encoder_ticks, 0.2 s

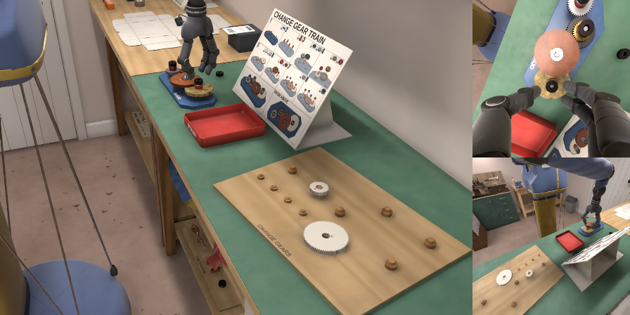R joints 92 6 -107 107 -73 -3 157, 593 145 965, -1 1 -100, 84 55 0, 38, tips 0 -31 177, 15 30 178, -15 29 178. Torso joints 833. Base. Camera 317 -1288 1571, 23 81 -54, 96 -27 1
3099,2120,828,3265,1220,2019,3829,38,0,-31,177,15,30,178,-15,29,178,833,0,0,2048

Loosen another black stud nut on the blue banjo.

3089,2118,823,3261,1224,2010,3827,30,0,-24,175,15,26,177,-15,25,177,833,0,0,2048
